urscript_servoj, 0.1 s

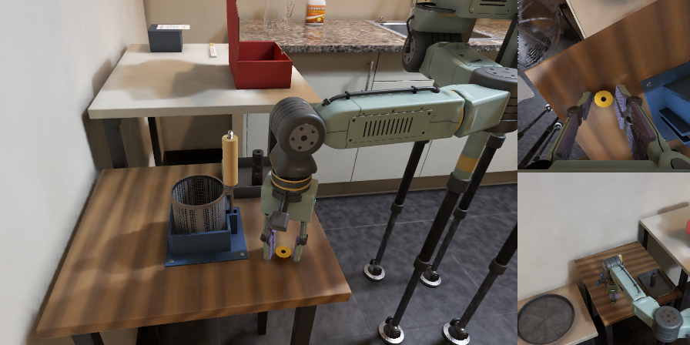R joints -92 91 93 77 -92 -88 117, 591 485 24, 0 0 -100, 98 -22 0, 39. Torso joints 616. Base. Camera 627 925 479, 3 -83 -55, -100 -6 3
servoj([-1.5992, 1.5961, 1.6145, 1.3463, -1.6085, -1.5338, 2.0488])
rq_move(173)
set_torso([0.616])
set_base([0.000, 0.000, 0.0000])

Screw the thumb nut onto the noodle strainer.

servoj([-1.6004, 1.5902, 1.6177, 1.3475, -1.6023, -1.5285, 2.0479])
rq_move(172)
set_base([0.000, 0.000, 0.0001])
